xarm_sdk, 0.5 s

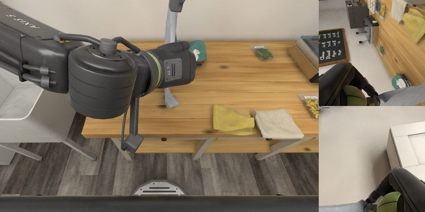R 627 -37 1285, 76 -14 -63, 46 80 39, 0, tips 14 38 126, 17 50 125, 6 45 63, -10 43 56, -22 42 51. L 380 -25 1175, 81 9 -58, -11 99 1, 0, tips 14 -40 125, 17 -52 126, 6 -45 63, -10 -43 56, -22 -42 51. Base. Head 0 56. Camera 107 0 1426, 55 0 -83, 0 -100 0
right.set_servo_cartesian([626.5, -36.8, 1284.8, 148.5, 42.3, 127.5])
right.set_gripper_position(0)
right.move_thumb(13.9, 38.4, 125.6)
right.move_index(16.8, 50.0, 125.2)
right.move_middle(6.4, 45.3, 62.6)
right.move_ring(-9.9, 42.9, 55.7)
right.move_little(-21.8, 41.6, 50.5)
left.set_servo_cartesian([379.8, -24.7, 1175.3, 179.1, 54.3, -174.5])
left.set_gripper_position(0)
left.move_thumb(14.4, -40.2, 125.5)
left.move_index(16.5, -51.8, 125.7)
left.move_middle(6.4, -45.2, 62.6)
left.move_ring(-9.7, -42.8, 56.0)
left.move_little(-21.9, -42.0, 50.7)
base.move(0.0, 0.0, 0.0)
head.move(-0.1, 56.0)

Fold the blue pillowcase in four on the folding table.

right.set_servo_cartesian([635.9, -23.7, 1281.0, 162.4, 47.4, 151.0])
right.move_thumb(16.8, 60.2, 117.7)
right.move_index(20.5, 32.0, 117.8)
right.move_middle(6.4, 45.1, 62.8)
right.move_ring(-10.0, 43.1, 55.6)
right.move_little(-21.4, 41.6, 50.5)
left.set_servo_cartesian([367.7, -14.8, 1229.4, 179.5, 49.7, -177.2])
left.move_thumb(17.1, -62.4, 117.1)
left.move_index(21.0, -31.0, 116.8)
left.move_middle(6.4, -44.9, 63.2)
left.move_ring(-9.8, -43.0, 55.8)
left.move_little(-21.6, -42.1, 50.6)
head.move(0.0, 56.0)
